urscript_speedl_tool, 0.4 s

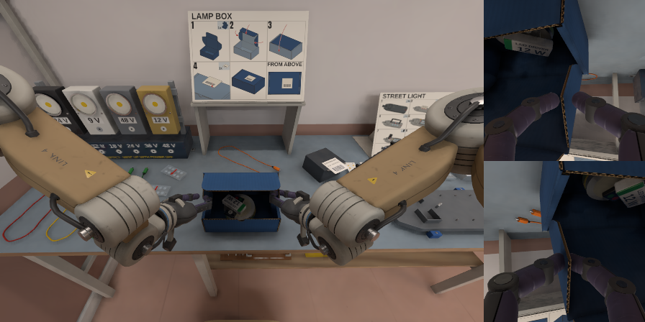R 109 424 336, -26 51 82, -96 -14 -23, 0, tips 0 -6 144, 0 7 145. L -117 419 316, 28 58 76, -95 8 29, 12, tips 0 16 144, 0 -13 145. Base. Head 0 41. Camera 1369, 0 66 75, 100 0 0

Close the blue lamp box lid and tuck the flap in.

speedl(in_tool([0.000, 0.003, 0.001, 0.00, 0.00, 0.00]), a=5) # right
rq_move(255) # right
set_thumb([0.000, 0.000, 0.000]) # right
set_index([0.000, 0.000, 0.000]) # right
speedl(in_tool([-0.028, 0.059, -0.051, 0.30, 0.29, 0.28]), a=5) # left
rq_move(220) # left
set_thumb([0.000, -0.003, 0.003]) # left
set_index([0.000, -0.004, 0.003]) # left
set_base([0.000, 0.000, 0.000])
set_head([0.00, 0.00])
